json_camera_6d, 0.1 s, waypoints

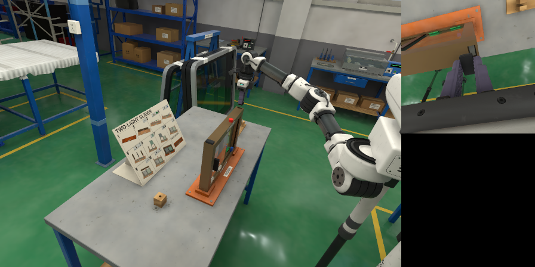R 214 -173 1197, -9 85 52, 43 -44 79, 19. Base. Camera 804, 9 -85 -53
{"arm": {"position": [0.214, -0.173, 1.197], "rotation": [-0.900, -0.293, 0.322, 0.426, -0.440, 0.791], "gripper": 0.019}, "base": [0.000, 0.000, 0.000]}

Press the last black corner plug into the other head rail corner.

{"arm": {"position": [0.213, -0.163, 1.212], "rotation": [-0.897, -0.299, 0.327, 0.434, -0.447, 0.782], "gripper": 0.000}, "base": [0.000, 0.000, 0.000]}
